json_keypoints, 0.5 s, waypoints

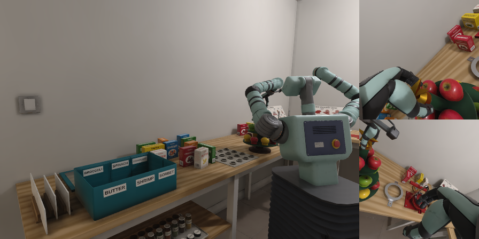R 455 -300 413, 0 0 -100, 100 0 0, 51, tips 12 7 104, 18 71 105, 4 71 105. L 566 -32 341, 0 0 -100, -85 -53 0, 42, tips 12 -12 105, 18 -66 105, 4 -66 105. Base. Camera -883 898 479, 97 -19 -15, -20 -98 1
{"right": {"points": [454.5, -299.9, 532.7, 419.1, -300.2, 412.6, 490.4, -299.9, 412.8], "thumb": [12.4, 7.2, 104.3], "index": [18.0, 71.3, 105.3], "middle": [3.5, 70.9, 105.0]}, "left": {"points": [565.7, -32.1, 461.2, 539.6, -48.0, 341.1, 592.0, -15.4, 341.2], "thumb": [12.2, -11.9, 104.5], "index": [17.6, -66.3, 105.2], "middle": [3.7, -66.1, 105.5]}, "base": [0.0, 0.0, 0.000]}

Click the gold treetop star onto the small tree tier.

{"right": {"points": [454.5, -299.9, 532.6, 419.0, -300.2, 412.5, 490.5, -299.9, 412.7], "thumb": [12.5, 6.4, 104.3], "index": [17.9, 71.5, 105.3], "middle": [2.8, 71.0, 104.9]}, "left": {"points": [556.4, 14.2, 517.7, 528.3, 1.6, 397.7, 584.2, 28.1, 397.7], "thumb": [12.2, -12.1, 104.6], "index": [17.6, -66.0, 105.1], "middle": [3.3, -66.0, 105.5]}, "base": [0.1, -0.1, 0.000]}
